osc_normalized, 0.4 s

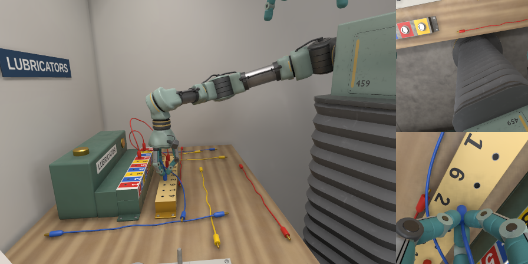R 575 -376 75, 1 1 -100, 94 -35 1, 4, tips 0 -10 147, 9 6 146, -8 5 146. L 380 -22 519, 0 0 -100, 0 -100 0, 142, tips 0 82 147, 71 -41 147, -71 -41 147. Base. Camera 761 344 384, -39 -89 -23, -91 41 -3

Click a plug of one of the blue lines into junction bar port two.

[0.005, 0.002, 0.064, 0.000, 0.000, 0.000, 1.00, 0.000, 0.000, 0.000, 0.000, 0.000, 0.000, 0.000, 0.000, 0.000, 0.004, 0.002, -0.002, 0.000, 0.000, 0.000, -1.00, 0.000, 0.000, 0.000, 0.000, 0.000, 0.000, 0.000, 0.000, 0.000, 0.000, 0.000, 0.000]
